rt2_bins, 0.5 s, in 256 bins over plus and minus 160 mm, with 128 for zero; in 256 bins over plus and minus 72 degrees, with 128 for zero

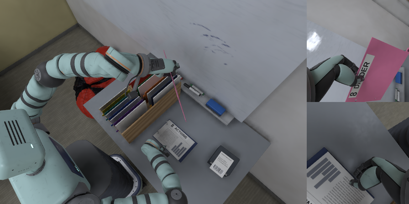R 461 -187 779, 77 2 -64, -63 -2 -77, 13, tips 14 27 104, 17 53 105, 3 52 105. L 565 -138 1372, 42 5 -91, -76 56 -32, 0, tips 12 -34 104, 16 -43 105, 3 -43 105. Base. Camera 308 -381 1872, 26 37 -89, 73 -68 -8

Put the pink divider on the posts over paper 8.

0 107 120 160 129 100 128 184 128 124 128 129 131 128 128 132 128 128 128 128 128 128 128 255 128 128 128 128 128 128 128 128 128 128 128 128
